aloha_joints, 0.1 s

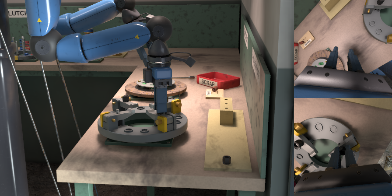R joints 10 -7 110 0 -103 165, 388 -267 110, 0 0 -100, 9 -100 0, 18. L joints -25 -14 125 1 -87 140, 400 67 177, 38 -19 -91, -85 -45 -26, 30. Torso joints 815. Base. Camera 228 -1557 511, 9 96 -28, 99 -10 -2
[-0.430, -0.240, 2.186, 0.010, -1.511, 2.440, 0.32, 0.169, -0.119, 1.926, 0.005, -1.804, 2.882, 0.19, 0.815, 0.000, 0.000, 0.000]

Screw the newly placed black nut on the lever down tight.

[-0.432, -0.240, 2.186, 0.009, -1.510, 2.441, 0.32, 0.169, -0.119, 1.925, -0.003, -1.807, 2.706, 0.35, 0.815, 0.000, 0.000, 0.000]
